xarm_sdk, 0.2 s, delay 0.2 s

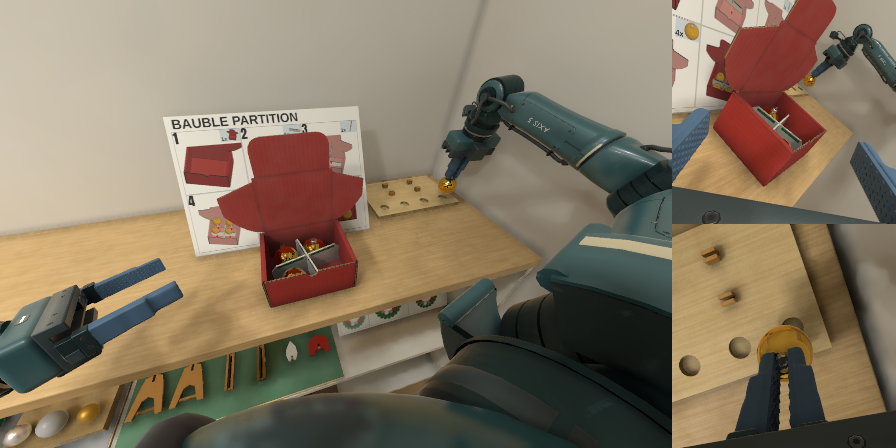R 398 -628 922, 23 -11 -97, -41 -91 1, 9. L 381 47 963, 24 -97 -7, -90 -25 35, 110. Base. Camera 101 -47 1207, 65 -43 -63, -55 -84 0
right.set_servo_cartesian([397.9, -628.5, 921.9, 179.6, -14.9, -24.3])
right.set_gripper_position(66)
left.set_servo_cartesian([381.2, 47.1, 963.5, 101.2, -68.9, 3.6])
left.set_gripper_position(850)
base.move(0.0, 0.0, 0.0)

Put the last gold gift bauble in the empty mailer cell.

right.set_servo_cartesian([364.9, -548.6, 957.7, 179.9, -15.7, -21.6])
right.set_gripper_position(46)
left.set_servo_cartesian([380.9, 47.1, 963.6, 101.2, -68.9, 3.6])
base.move(-0.1, 0.1, 0.0)
